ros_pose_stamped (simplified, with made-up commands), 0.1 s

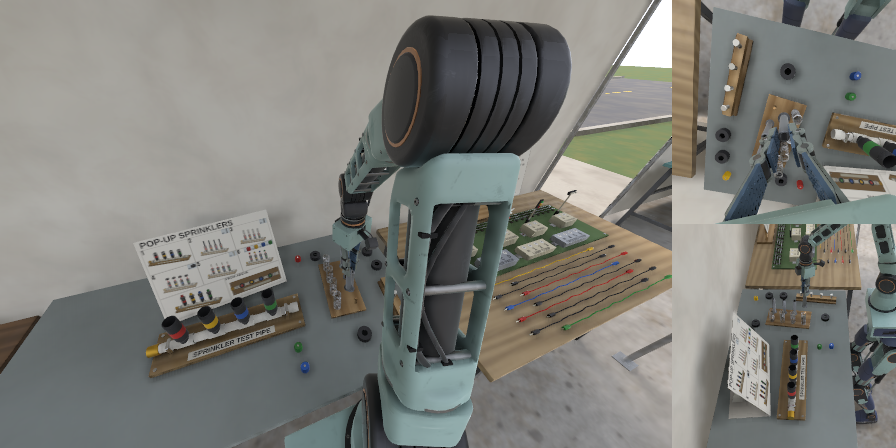R 417 -90 221, 1 0 -100, -45 89 -1, 18. Base. Camera 1 106 754, 74 -27 -62, -34 -94 0
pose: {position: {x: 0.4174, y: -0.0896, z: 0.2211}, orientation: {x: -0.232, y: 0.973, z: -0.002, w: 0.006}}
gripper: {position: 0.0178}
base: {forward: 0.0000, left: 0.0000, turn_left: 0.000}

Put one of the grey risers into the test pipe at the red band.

pose: {position: {x: 0.4214, y: -0.0399, z: 0.2425}, orientation: {x: -0.233, y: 0.973, z: 0.001, w: 0.003}}
gripper: {position: 0.0120}
base: {forward: -0.0001, left: -0.0001, turn_left: 0.000}
